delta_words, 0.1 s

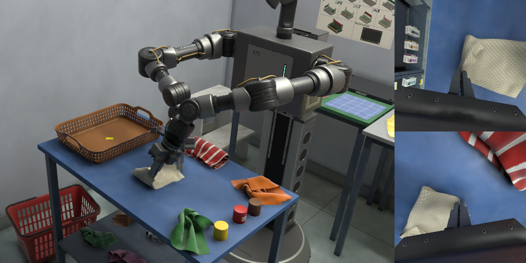R -5 928 1468, 5 97 -24, 100 -3 7, 2. L -100 888 1347, -44 90 -4, 69 37 62, 4. Base. Camera 947, 3 47 88, 100 -7 0

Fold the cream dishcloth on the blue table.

R right 3 up 5 near 2 tipaway 0 open 1 L right 0 tipaway 0 close 4 B500500500
